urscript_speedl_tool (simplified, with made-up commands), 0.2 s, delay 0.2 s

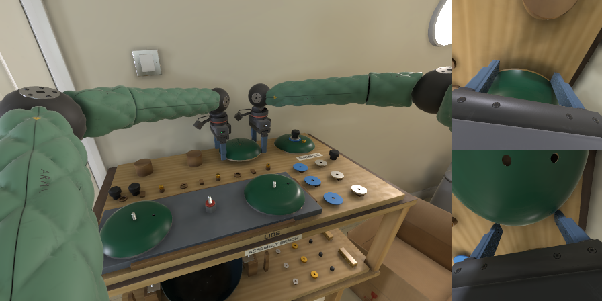R 123 401 790, 1 100 0, -28 0 96, 90. L -40 400 743, -1 100 -1, -28 0 96, 90. Base. Camera 455, -2 47 88, 100 4 0

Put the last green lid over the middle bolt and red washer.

right: speedl(in_tool([0.034, -0.091, -0.134, 0.00, 0.01, 0.47]), a=5)
right: rq_move(46)
left: speedl(in_tool([0.027, -0.013, -0.133, -0.03, 0.00, 0.49]), a=5)
left: rq_move(47)
set_base([0.000, 0.000, 0.00])
